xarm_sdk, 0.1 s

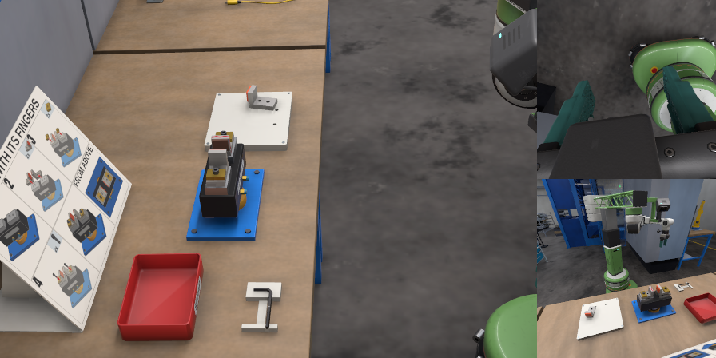R 461 307 145, 0 -4 -100, 8 -100 4, 73. Base. Camera 1137 988 1117, -24 -75 -62, -93 36 -8
arm.set_servo_cartesian([460.6, 307.1, 145.3, 177.9, 0.2, 4.6])
arm.set_gripper_position(657)
base.move(0.0, 0.0, 0.0)

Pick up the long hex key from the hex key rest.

arm.set_servo_cartesian([496.9, 273.6, 103.1, 175.1, -0.2, 10.6])
arm.set_gripper_position(336)
base.move(0.0, 0.2, 0.0)
